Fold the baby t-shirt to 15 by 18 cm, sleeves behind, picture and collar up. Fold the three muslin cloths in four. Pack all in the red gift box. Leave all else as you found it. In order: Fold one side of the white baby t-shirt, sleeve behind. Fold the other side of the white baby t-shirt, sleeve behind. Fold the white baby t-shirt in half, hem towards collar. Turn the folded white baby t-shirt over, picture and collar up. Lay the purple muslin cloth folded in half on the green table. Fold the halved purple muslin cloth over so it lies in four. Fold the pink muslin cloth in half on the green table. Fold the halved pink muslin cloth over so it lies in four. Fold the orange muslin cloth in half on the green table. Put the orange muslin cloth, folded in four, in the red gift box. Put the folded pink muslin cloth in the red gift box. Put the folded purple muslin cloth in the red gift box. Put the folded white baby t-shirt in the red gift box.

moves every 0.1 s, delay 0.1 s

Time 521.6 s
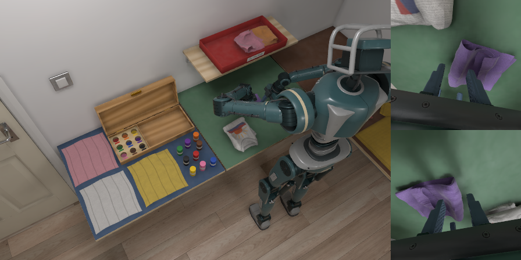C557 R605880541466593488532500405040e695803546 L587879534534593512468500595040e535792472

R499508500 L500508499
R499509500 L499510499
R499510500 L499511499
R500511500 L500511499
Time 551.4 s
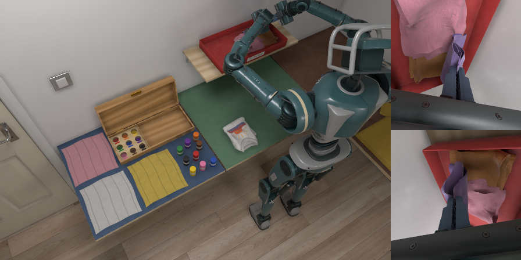C557 R598780604443577530542558430003e698756560 L582779594501576565458441570003e544749495

R502502498
hold
L500500500
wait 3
R501501499499500500500 L501502498
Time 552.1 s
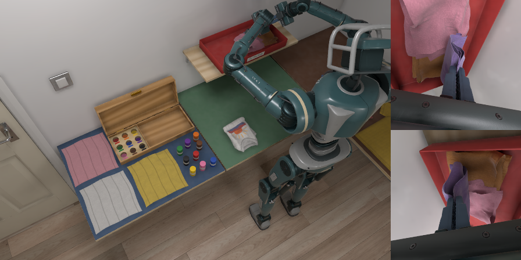C557 R599780603444577530542557430003e699756560 L582780593501577563458443570003e543749495

R502503497498500499500 L503504496499500499500
R504506494498500499500 L504506494498500499500
R505507493497500498500 L504506493497500499500
R505508493497500498500 L504507493497500498500
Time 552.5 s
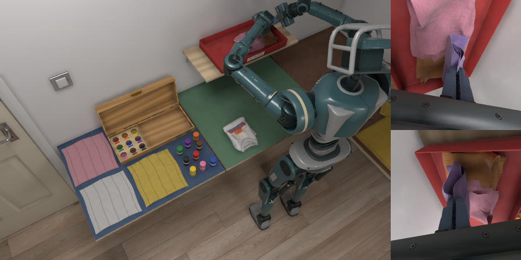C557 R600782601445579528543555428003e699757560 L584781591502578562458445572003e543749495

R504508493497500498500 L504508493497500498500
R504509493497500498500 L503509493496500498500
R504508493497500498500 L504509493496500498500
R504509494497500498500 L504509493497500498500
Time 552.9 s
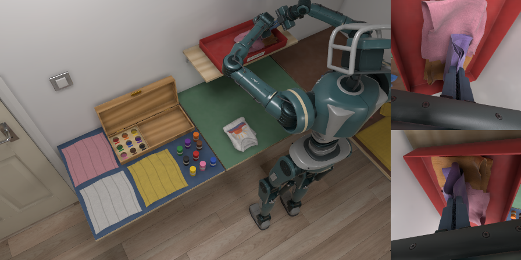C557 R601786598447581524544551426003e700758561 L585785588504581558456450574003e543751494

R504510494496500498500 L504509494497500498500
R504510494496500497500 L503509494496500498500
R504510495496500497500 L503510495496500498500
R503510495496500498500 L503510495496500498500
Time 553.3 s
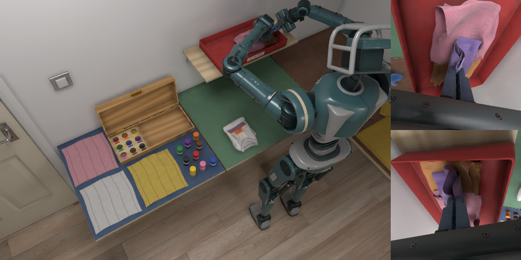C557 R603790595450584519546545423003e701759561 L587789586507584554455455577003e542752494

R503510496496500498500 L503510495496500498500
R503510496496500497500 L503510495496500497500
R502510496496500497500 L502510496496500497500
R502508497497500498500 L501509497497500498500
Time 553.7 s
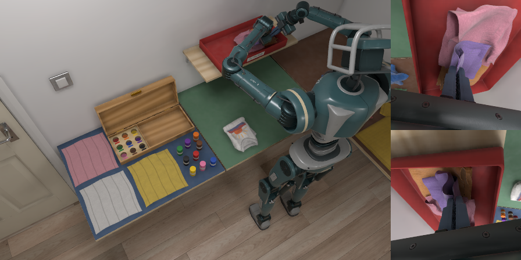C557 R604794593453587514547538421003e701761560 L588793584510587549453461579003e542754494

R501506499498500499500 L501506498497500499500
R501503500499500499500 L501503499
hold
hold
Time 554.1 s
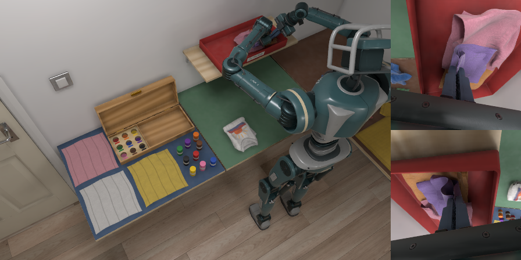C557 R605796593454588511548535420003e700762560 L589795583512588546452464580003e543755495

hold
R500500500 L500500500500500500512
hold
hold
hold
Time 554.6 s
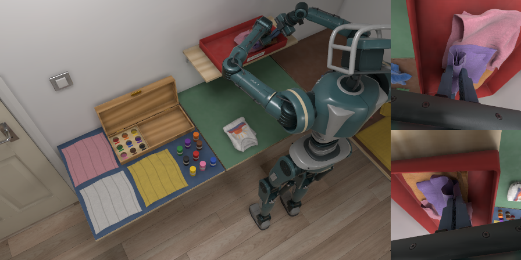C557 R605796593454588512548535420003e700762560 L588795583512588546452464580013e543756495

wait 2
R500500500500500501500 L499495499500500499500
R500501499500500502500 L499490497500500498500
R500501499501499502500 L498488497500500498500
R501500500501499502500 L499488497500501497500
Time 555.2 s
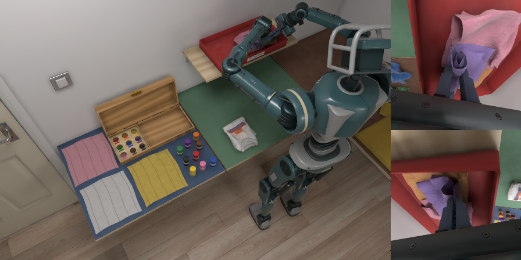C557 R605796593453588512548536420003e701762560 L588793582513588546452465580015e542755494

R501500500500499503500 L499488497499501497500e497493497
R500501500 L499489497499501498500
R500501500500500501500 L499493498
hold
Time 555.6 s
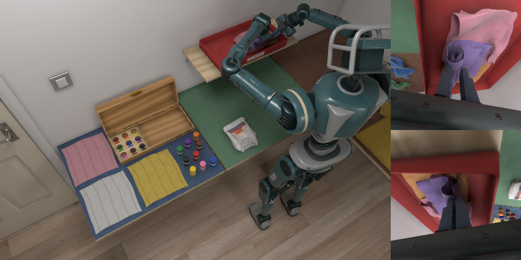C557 R605797593450586512547538421003e702763560 L588788581516588545452467581015e541753493

hold
hold
R500500500500499501500 L501501504500500498491
R500500499500499502500 L501501508500501496500
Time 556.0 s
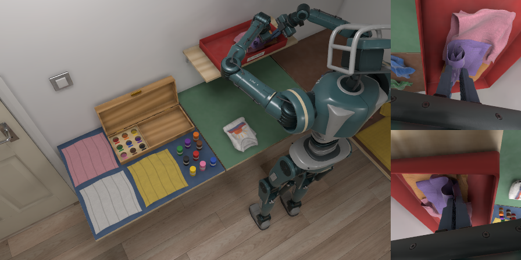C557 R605797593450586512547539421003e703764560 L587788581517588545452468581015e541752493

R500501499500499503500e506500500 L501500512500502494500
R500501500500499503500 L502499514500502493500
R501500500500499502500 L503500514499501493500
R500501500500499502500 L503501514499501493500
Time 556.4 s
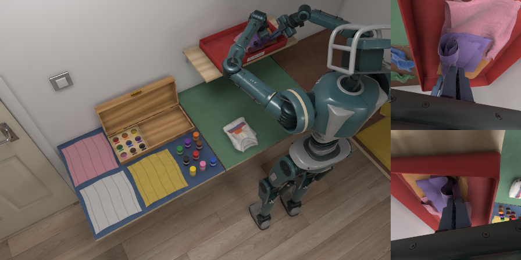C557 R605797592446584511547541422003e705764560 L588788586526586544451472583003e543754495

L504500514500501493500
R500500500501500501500 L504500513501501494500
L505501511500501495500
L506503510500501495500
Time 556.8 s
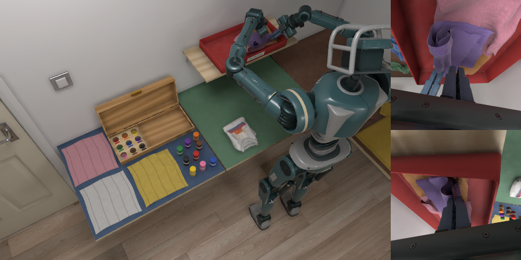C557 R605797592445582511547542422003e706765560 L590788591534584543450477583003e546757498

L507505511500501496500
R500501500 L506507511500501496500
L507509510500501496500
L507510509500500497500
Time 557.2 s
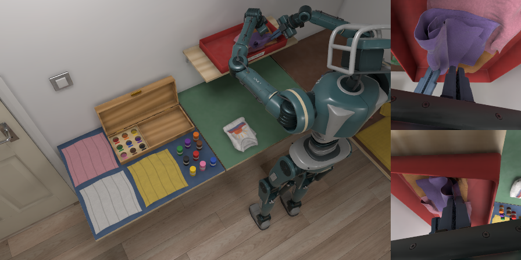C557 R605797592445582512547542422003e706765560 L593790596541581542450481585003e551759502

L506508507501500498500
L504506504501500498500
L502503502
hold
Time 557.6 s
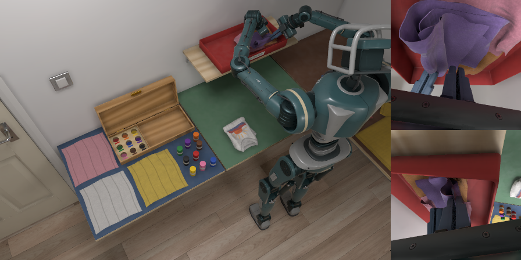C557 R605797592445582512547542422003e706765560 L595793599543580542450482585003e553762504

hold
hold
L500502500
L501504500
L501506500
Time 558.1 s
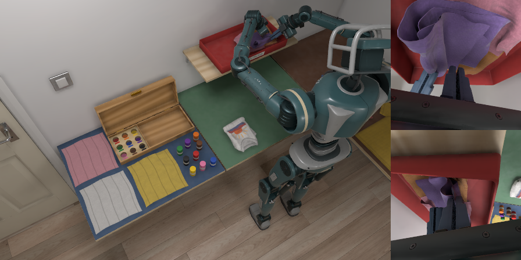C557 R605797592445582512547542422003e706765560 L595794599543579542449482584003e554762504

L501506501
L502507501
L502508501
L501508500
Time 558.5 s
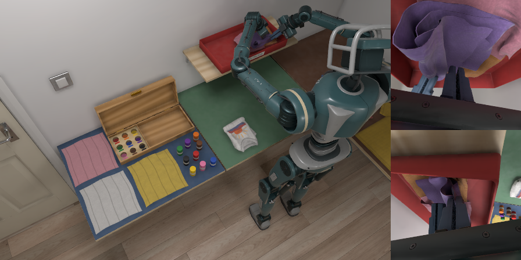C557 R605797592445582512547542422003e706765560 L596796599543579542449482584003e554763504

L501508500
L501507500
L502507501
L502506501
